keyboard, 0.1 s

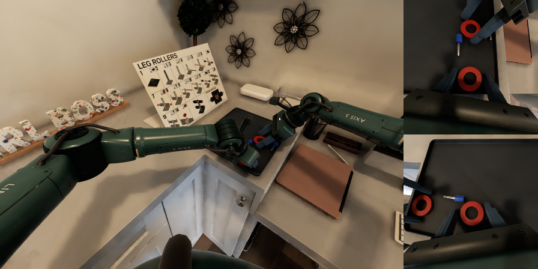R 227 420 475, -53 83 19, 33 -1 94, 62. L 149 422 377, 43 82 38, 65 1 -76, 62. Base. Head -7 40. Camera 442, 0 64 77, 100 0 0

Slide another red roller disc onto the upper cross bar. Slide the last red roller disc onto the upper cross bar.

L> f1
